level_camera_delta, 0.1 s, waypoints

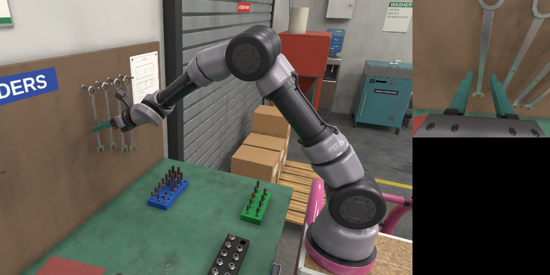R -369 393 965, -85 39 37, 40 0 92, 36. Camera 766, 1 41 91, 100 -2 0

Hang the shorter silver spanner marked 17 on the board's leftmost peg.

R523500490500500500500
